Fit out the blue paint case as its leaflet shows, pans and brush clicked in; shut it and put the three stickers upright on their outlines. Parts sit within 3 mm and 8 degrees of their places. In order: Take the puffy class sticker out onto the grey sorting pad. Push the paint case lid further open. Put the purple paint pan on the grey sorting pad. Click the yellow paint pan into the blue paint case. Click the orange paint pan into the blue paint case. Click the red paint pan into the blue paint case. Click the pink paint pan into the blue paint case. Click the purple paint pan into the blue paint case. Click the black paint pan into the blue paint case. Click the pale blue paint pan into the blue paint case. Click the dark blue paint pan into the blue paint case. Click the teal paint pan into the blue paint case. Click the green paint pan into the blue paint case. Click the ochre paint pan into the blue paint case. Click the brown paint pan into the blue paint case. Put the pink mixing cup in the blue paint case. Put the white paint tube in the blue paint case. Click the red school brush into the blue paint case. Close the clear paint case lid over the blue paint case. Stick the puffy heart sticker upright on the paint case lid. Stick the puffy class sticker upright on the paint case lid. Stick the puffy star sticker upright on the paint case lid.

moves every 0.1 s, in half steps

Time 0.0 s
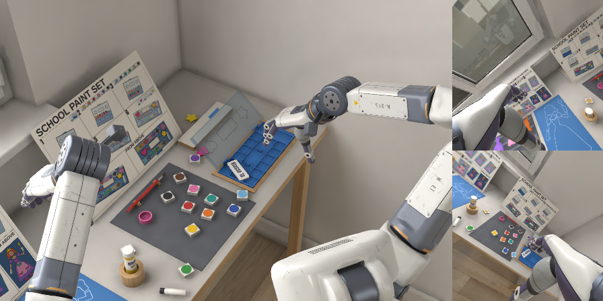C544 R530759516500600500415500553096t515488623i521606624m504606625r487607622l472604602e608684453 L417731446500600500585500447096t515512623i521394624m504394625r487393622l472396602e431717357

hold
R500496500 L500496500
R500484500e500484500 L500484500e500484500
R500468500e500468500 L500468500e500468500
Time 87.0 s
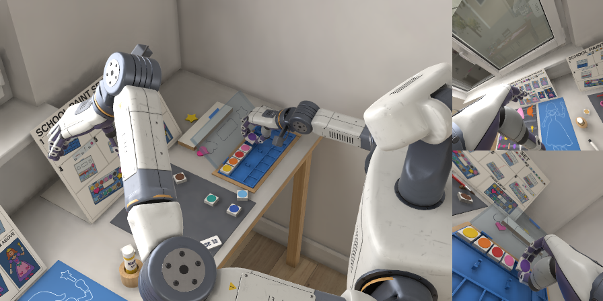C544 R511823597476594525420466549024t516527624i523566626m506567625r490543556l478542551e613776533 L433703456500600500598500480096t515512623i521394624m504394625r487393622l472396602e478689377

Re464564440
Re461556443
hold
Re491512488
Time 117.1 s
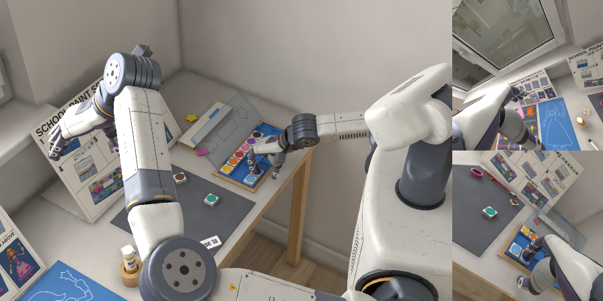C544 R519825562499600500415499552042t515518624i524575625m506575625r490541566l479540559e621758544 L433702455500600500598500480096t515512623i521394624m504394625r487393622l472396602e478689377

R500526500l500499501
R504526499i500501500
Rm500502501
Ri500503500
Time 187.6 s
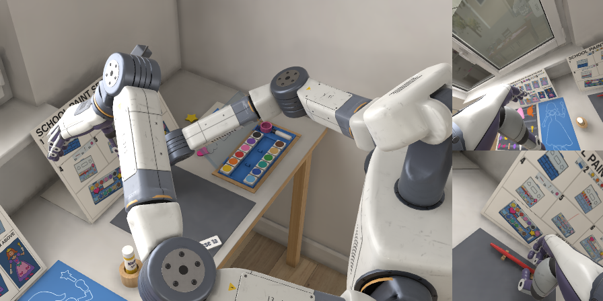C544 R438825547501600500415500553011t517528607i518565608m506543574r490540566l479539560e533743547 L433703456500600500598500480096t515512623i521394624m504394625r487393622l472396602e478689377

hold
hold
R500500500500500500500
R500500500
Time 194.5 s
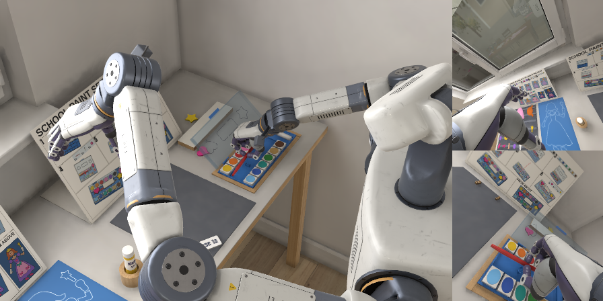C544 R508821576500600500414500552000t517535606i519554608m506545564r490541558l478541553e606746557 L433703456500600500598500480096t515512623i521394624m504394625r487393622l472396602e478689377

R536526562
R522536534
R509534514
hold
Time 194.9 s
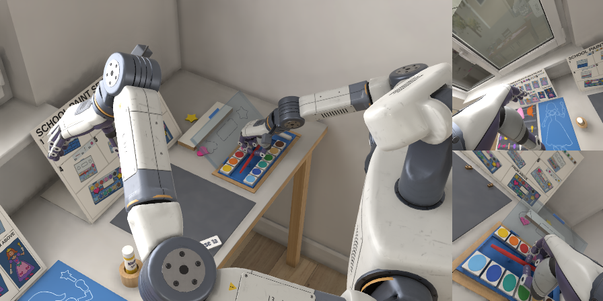C544 R511828583500600500415500552000t517535606i519554608m506545564r490541558l478541553e607745557 L433703456500600500598500480096t515512623i521394624m504394625r487393622l472396602e478689377

Rt501504498r500501499
hold
hold
R502506498500510500500
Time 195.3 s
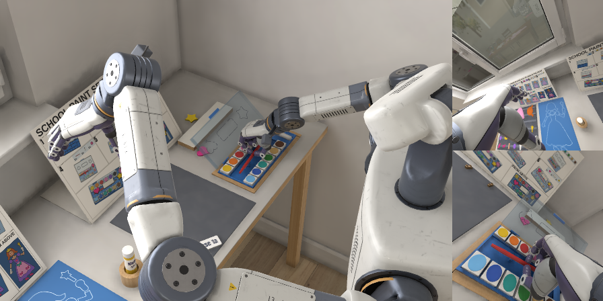C544 R512828582500600500415500553000t517535606i519554608m506545564r490542557l478541552e607745557 L433703456500600500598500480096t515512623i521394624m504394625r487393622l472396602e478689377

R502510498500520500500
R500510498500516500500
R500510500
hold
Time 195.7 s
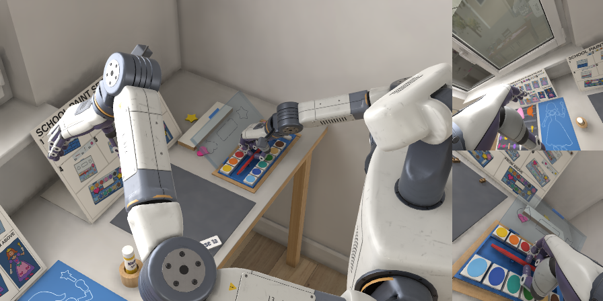C544 R512830582500600500420500560000t517535606i519554608m506545564r490542557l478541552e608751554 L433703456500600500598500480096t515512623i521394624m504394625r487393622l472396602e478689377

R500506500
hold
hold
hold
Rt501503499i500497498
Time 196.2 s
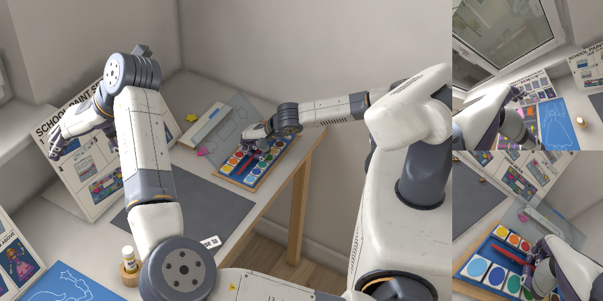C544 R512830582500600500420500560000t517535606i519553608m506545564r490542557l478541552e608752554 L433703456500600500598500480096t515512623i521394624m504394625r487393622l472396602e478689377

Rt500501500i500499500
Rt500499500i500501500
Rt500496501i500503500
Rt500495501i500506500
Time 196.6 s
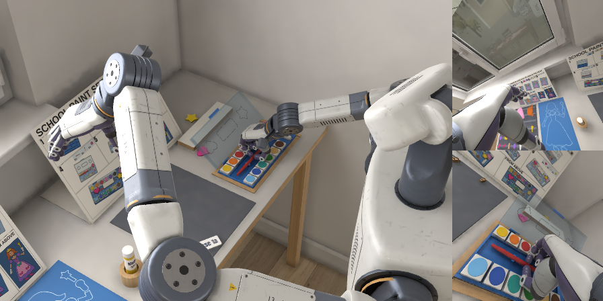C544 R512830582500600500420500560001t518533607i519554608m506545564r490542557l478541552e608752554 L433703456500600500598500480096t515512623i521394624m504394625r487393622l472396602e478689377

Rt500491500i499514500m500499504r500499504l500498502
Rt500494500i498515500m500499507l500499504
Rt500495500i498512499m500499507
R502502500m500500505r500500502l500500503
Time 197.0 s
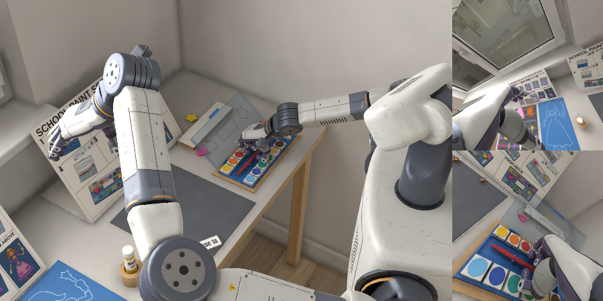C544 R512830582500600500420500560012t517528606i518567606m506543571r490541561l478540556e608752554 L433703456500600500598500480096t515512623i521394624m504394625r487393622l472396602e478689377

R500494502t500497501m500500503r500500502
R502486500500498498500i499504501r500500502l501500502
R517486492494490491500i499500501r500500502
R529492483488482484500t500502500i500495501m500500501r500500502l501500501e488424531
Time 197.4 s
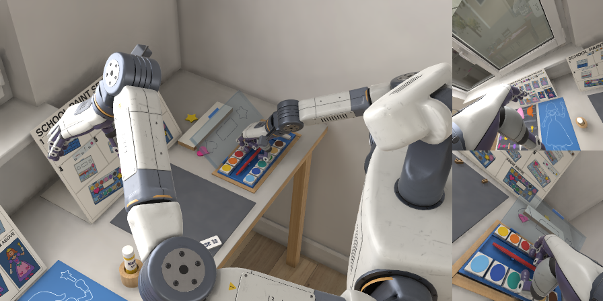C544 R513828581503600498418503557017t517525607i517571607m506543574r490541564l478540558e608747556 L433703456500600500598500480096t515512623i521394624m504394625r487393622l472396602e478689377

R522502487491486488500t500503500
R507514494i501496500r500500501l500499501
R502520500i500498500r500499501
R503524497498500498500
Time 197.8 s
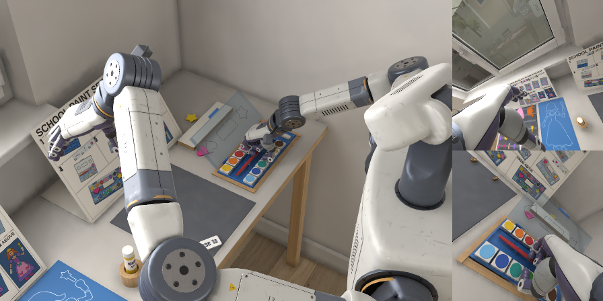C544 R516829580508600495415509552011t517528607i518565606m506543574r490541565l478539559e606741558 L433702455500600500598500480096t515512623i521394624m504394625r487393622l472396602e478688377

R505524497
Ri499502504
Ri499503505
Ri499504506
Rt500501500i499503505
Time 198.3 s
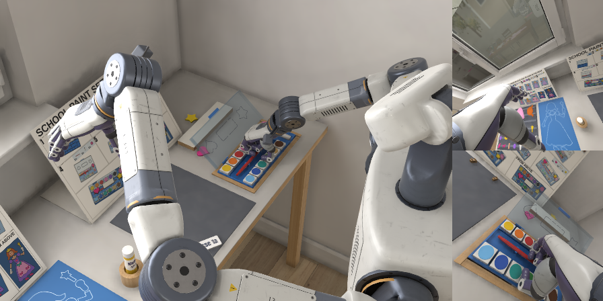C544 R515829580507600495415508552010t517528607i518563604m506543574r490540566l478539559e606742558 L434702455500600500598500480096t515512623i521394624m504394625r487393622l472396602e478689377

R509512494t500503499i499501503m500500499l501500499
R509506496t501504498i500500502m500500497r500500497l501500497
R507498496i500499501
R504492501500500498500t500502499i500498501m500500497r500500497l501500497
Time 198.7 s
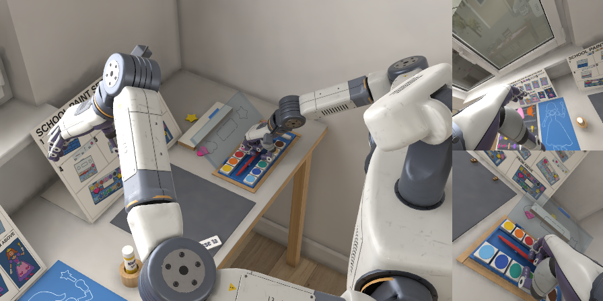C544 R516829579508600495415510552006t518532605i518564606m507543572r490540563l479539557e606740558 L433703456500600500598500480096t515512623i521394624m504394625r487393622l472396602e478689377

R496490521506500509500t500502500m500500497r500500497l501501497
R486490540512500516500t499498502i499501502m500500502r500500502l500500502
R490496531509500512500i500501502m500499503r500500502l500500502
Ri500501501m500500502l500499503
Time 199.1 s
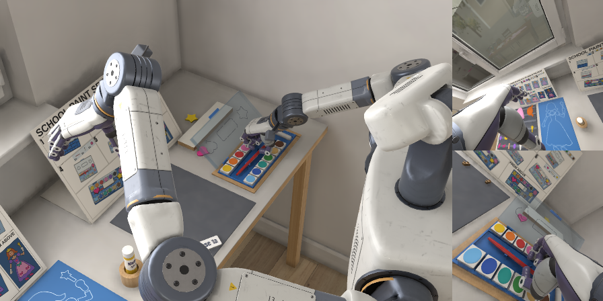C544 R514827585501600500415501552007t517531606i518563608m507543572r490540563l479539557e608742557 L433702456500600500598500480096t515512623i521394624m504394625r487393622l472396602e478689377

Rt500499500m500501502r500500502l500500502
hold
R500502500r500500502
R500508500
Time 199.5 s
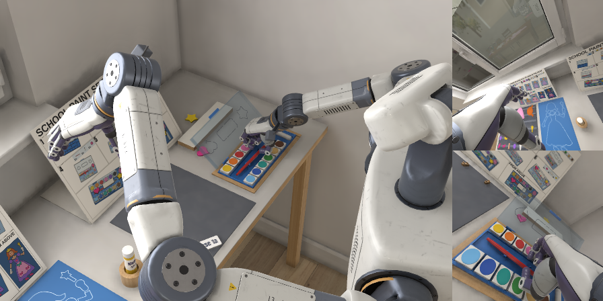C544 R514827585500600500415500552008t517530606i518564608m507544574r490540566l479539559e608743557 L433703456500600500598500480096t515512623i521394624m504394625r487393622l472396602e478689377

R502512502
R502514502
R500512500
hold
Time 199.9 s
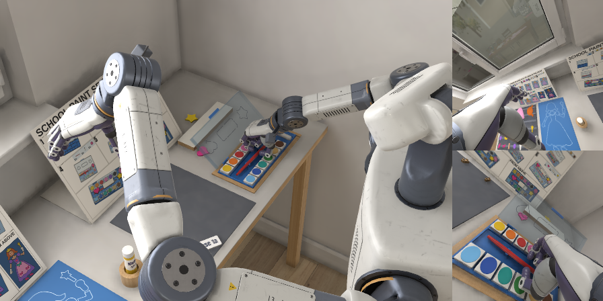C544 R514830585500600500415500552008t517530606i518564608m507544574r490540566l479539559e607744557 L433703456500600500598500480096t515512623i521394624m504394625r487393622l472396602e478689377

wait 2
Rt500505500i500495500
R500502500
Ri500495500
Ri501495500
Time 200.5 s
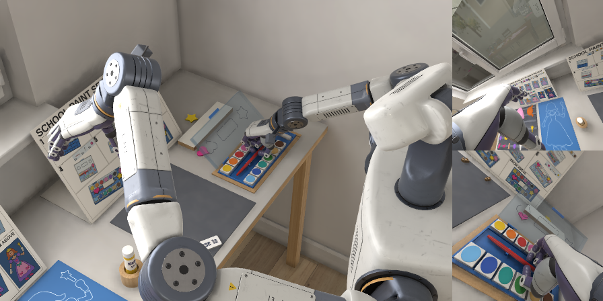C544 R514830585500600500415500552001t517535606i518559608m507544574r490540566l479539559e607745557 L433703456500600500598500480096t515512623i521394624m504394625r487393622l472396602e478689377

Rt500501500i501495500
Rt500497500i501495500
Rt500498500i500499499
Rt500501499i500497498m500500498r500501498l500500498
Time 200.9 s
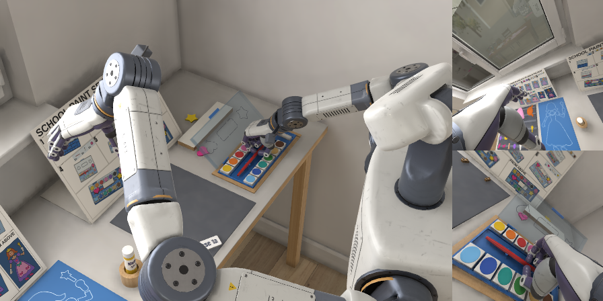C544 R514830585500600500415500552001t517534606i519555608m507544574r490540566l479539559e607744557 L433703456500600500598500480096t515512623i521394624m504394625r487393622l472396602e478689377

Rt500503498i500497497m500500497r500500497l501500497
Rt501504498i501497498m500500497r500500497
Ri501496499m500500497r500500497l501501497
Rm500500497r500500497
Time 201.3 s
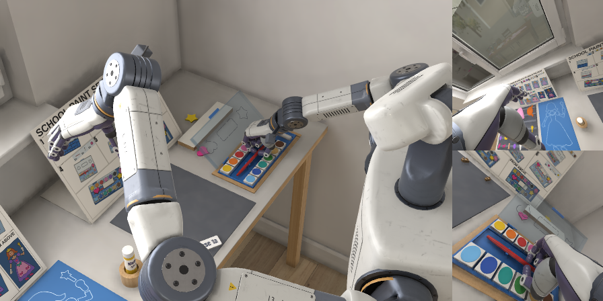C544 R514830585500600500415500552000t518535606i519554607m507544571r490540562l479539556e607745557 L433703456500600500598500480096t515512623i521394624m504394625r487393622l472396602e478689377

Rm500500497r500500497l500500498
R500500500m500500497r500500497l500501498
hold
R498500500m500500497r500501498
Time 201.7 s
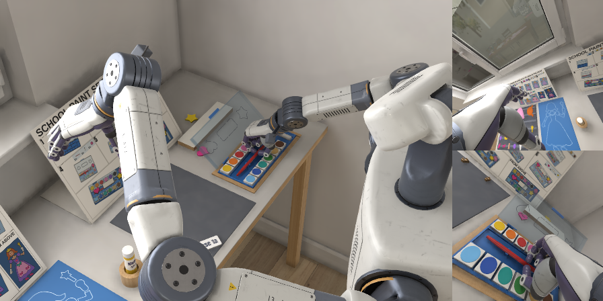C544 R514830585500600500415500552000t518535606i519554608m507544567r490540559l479540553e607744557 L433703456500600500598500480096t515512623i521394624m504394625r487393622l472396602e478689377

hold
R498500502
Ri500497498m500501499r499501499l500501499
hold
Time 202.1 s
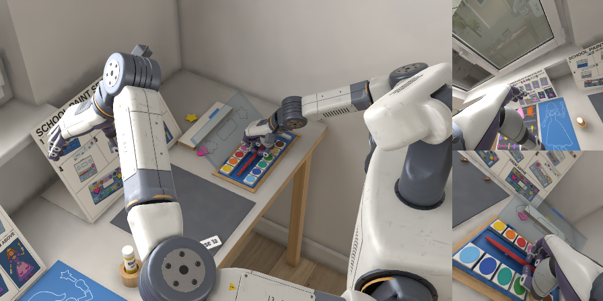C544 R514830586500600500415500552000t518535606i519554608m507544564r490541558l479541553e607744557 L433703456500600500598500480096t515512623i521394624m504394625r487393622l472396602e478689377

hold
R498500500
hold
R498504500
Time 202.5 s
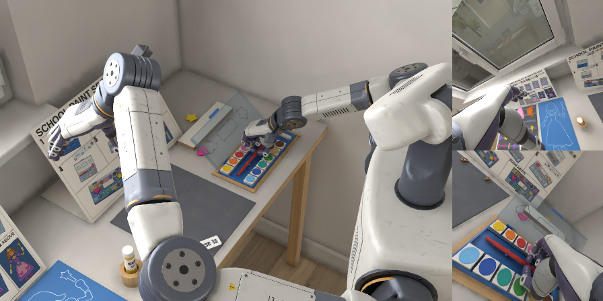C544 R514830586500600500415500552000t518535606i519554608m507545564r490542557l478542552e607745557 L433703456500600500598500480096t515512623i521394624m504394625r487393622l472396602e478689377

R500506500
R500506500
hold
hold
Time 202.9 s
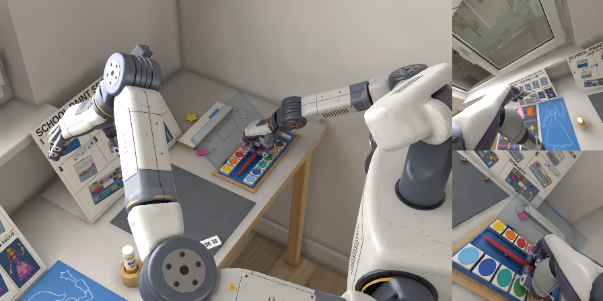C544 R514830586500600500415500552000t518535606i519554608m507545564r490542557l478542552e607745557 L433702455500600500598500480096t515512623i521394624m504394625r487393622l472396602e478689377

R500502500t500503499r500501500
Rt500501500i500499500r500501500
R500500500t500499500i500501500r500499500
Rt500497500i499504500r500499500
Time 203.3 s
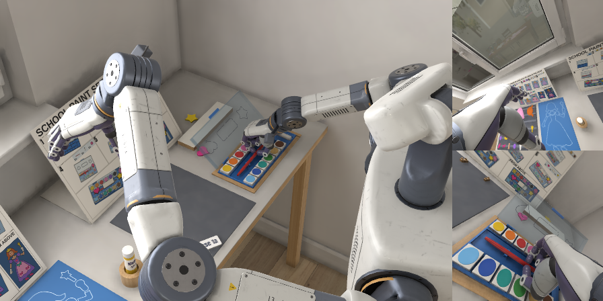C544 R514830586500600500415500552000t518534606i519554608m507545564r490542557l478542552e607745557 L433703456500600500598500480096t515512623i521394624m504394625r487393622l472396602e478689377

R502492500t500495500i499506500e501488504
R503484495500500498500t500494501i499511500m500501503r500500502l500499501e500476508
R509484476494500491500t500497500m500499507r500501504l501497503e496470511
R515490458490500482500m500498508r500499506l500499503
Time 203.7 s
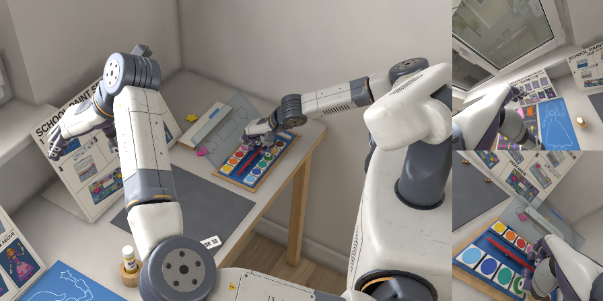C544 R515828584503600498415503552011t517528607i518564608m507545567r490541559l478540553e607741558 L433703456500600500598500480096t515512623i521394624m504394625r487393622l472396602e478689377

R511494467491500486500m499499506r500500504l500499502
Rl500500502
Rm500500502r500500502
Rl500500502
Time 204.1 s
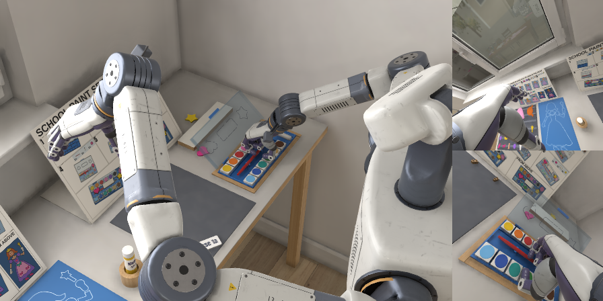C544 R516827579509599494415511552011t518528606i518566608m506544573r490541564l478539556e606738559 L433703456500600500598500480096t515512623i521394624m504394625r487393622l472396602e478689377

R500500500r500500502
Rr500500501l500500502
R500504500
R500508500r500499501
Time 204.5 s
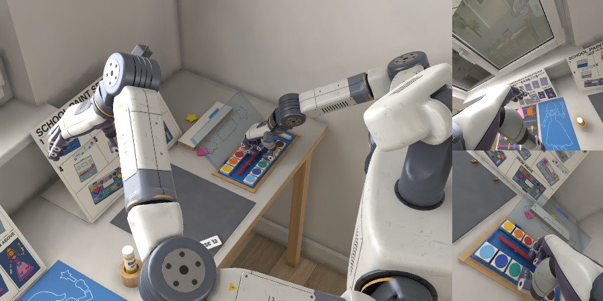C544 R516828579509599494415511552011t518528606i518566608m506543574r490541566l478539559e606738559 L433703456500600500598500480096t515512623i521394624m504394625r487393622l472396602e478689377

R500512502l501500501
R500514502
R498516500
R500520498
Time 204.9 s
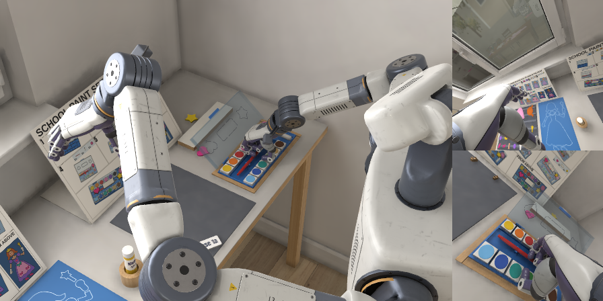C544 R516829580508600495415510552010t518528606i518564605m506543574r490540566l479539559e605740559 L433702455500600500598500480096t515512623i521394624m504394625r487393622l472396602e478689377

R503520497i499501502
Ri499503504
hold
Ri499505505
Ri498506506
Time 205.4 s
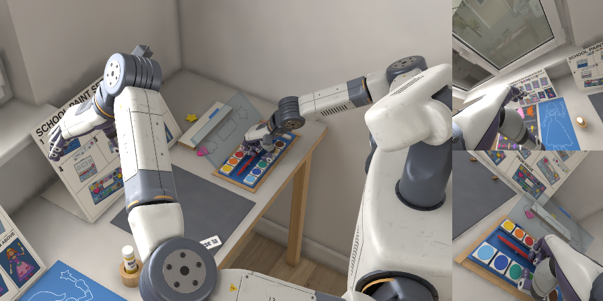C544 R516830580507600495415509552009t518529606i518563604m506543574r490540566l479539559e605741559 L434702455500600500598500480096t515512623i521394624m504394625r487393622l472396602e478689377

R507502496t499495500i497512506
R507474496499500496500i497514506
R502440498i497514505e520474500
R498410500500500500500i500503500e536496488
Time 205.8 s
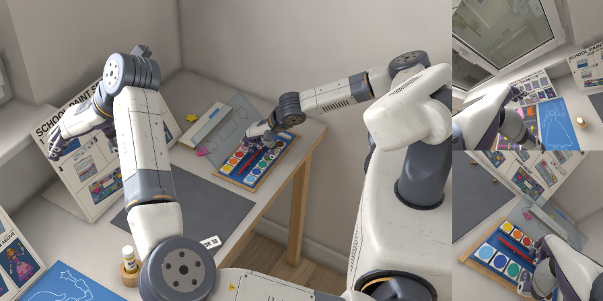C544 R516824579509599495415510552021t517524606i516576611m506543574r490540566l479539559e607737559 L433703456500600500598500480096t515512623i521394624m504394625r487393622l472396602e478689377

R493400508i501496497
R478404521502500502500i501494497
R470430523
R481468514
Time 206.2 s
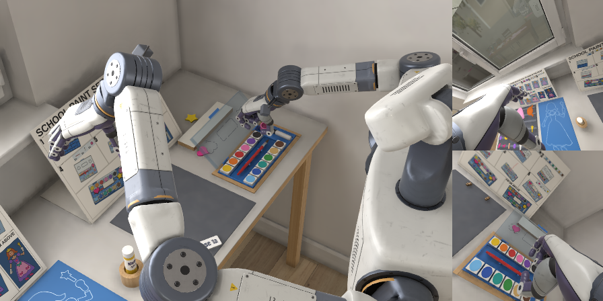C544 R513804583507600496415508552019t517523606i517571608m506543574r490540566l479539559e610736558 L433702456500600500598500480096t515512623i521394624m504394625r487393622l472396602e478689377

hold
hold
hold
Re503514495
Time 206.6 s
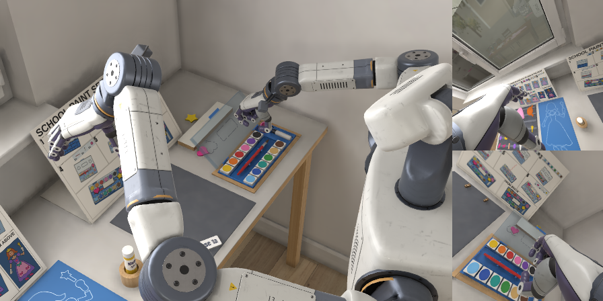C544 R512803583507600496415508552019t517523606i517571608m506543574r490540566l479539559e609736559 L433702456500600500598500480096t515512623i521394624m504394625r487393622l472396602e478689377

Re506536489
Re506560480
Re505572474
Re499578469
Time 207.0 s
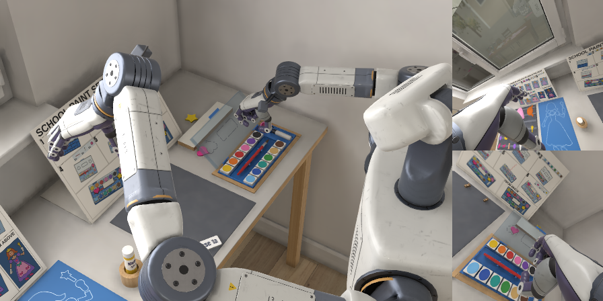C544 R512804583507600496415509552019t517523606i517571608m506543574r490540566l479539559e610747555 L433703456500600500598500480096t515512623i521394624m504394625r487393622l472396602e478689377

Re492580465
Re486580462
Re479578460
Re472578457
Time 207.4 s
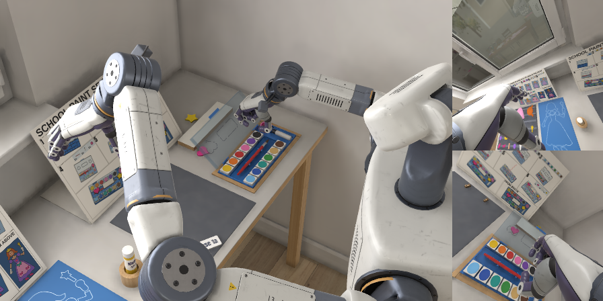C544 R512804583507600496415508552019t517523606i517571608m506543574r490540566l479539559e607764547 L433703456500600500598500480096t515512623i521394624m504394625r487393622l472396602e478689377

Re465574454
Re461570453
Re463554461
hold
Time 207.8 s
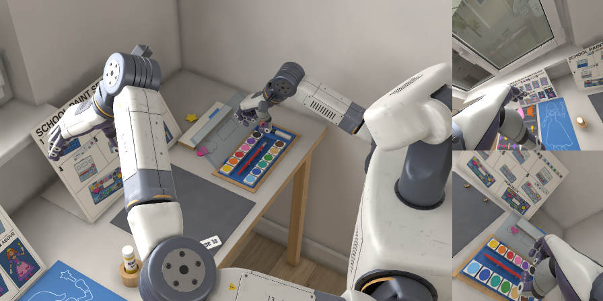C544 R512804583507600496415508552019t517523606i517571608m506543574r490540566l479539559e599778538 L433703456500600500598500480096t515512623i521394624m504394625r487393622l472396602e478689377

hold
hold
R467494528501500504500
R432492556503500505500
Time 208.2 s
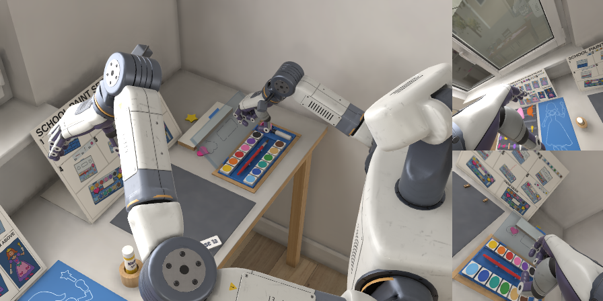C544 R509803585506600496415507552018t517523606i517571608m506543574r490540566l479539559e596778539 L434702456500600500598500480096t515512623i521394624m504394625r487393622l472396602e478689377

R414494568503500505500
R415498570503500505500
R419502569506500507500
R424508564506500507500
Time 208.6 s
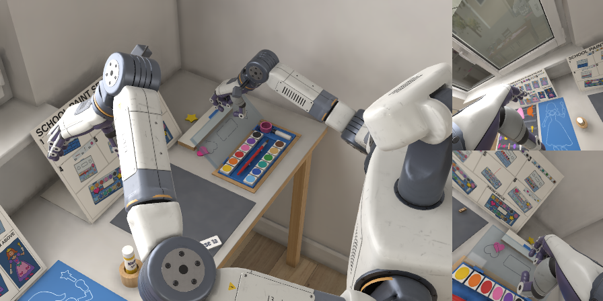C544 R492803600503600498415503552018t517523606i517571608m506543574r490540566l479539559e579772546 L433703456500600500598500480096t515512623i521394624m504394625r487393622l472396602e478689377

R443520547
R463532528503500503500
R482540512
R495538503
